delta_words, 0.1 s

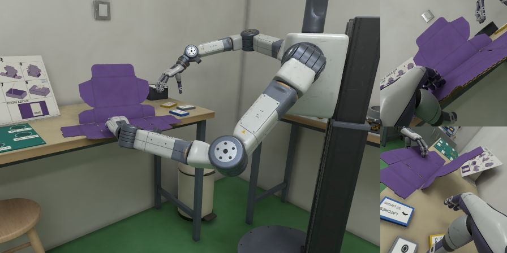R -91 272 1411, -9 99 -5, -83 -10 -55, 96, tips 17 -13 123, 21 106 124, 4 106 125, -13 107 122, -29 105 102. L -262 380 1035, -32 72 61, 33 69 -64, 64, tips 15 -7 125, 21 -86 125, 4 -87 126, -12 -87 121, -27 -88 109. Camera 1186, 1 31 95, 100 -3 0

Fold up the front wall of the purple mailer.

R left 2 down 1 tipaway 0 close 10t498512501i500488501m500488500r500488500l501491505 L left 1 down 10 away 1 tipnear 1 tipright 2 close 16t500497500i500504500m500504499r500506500l500505500
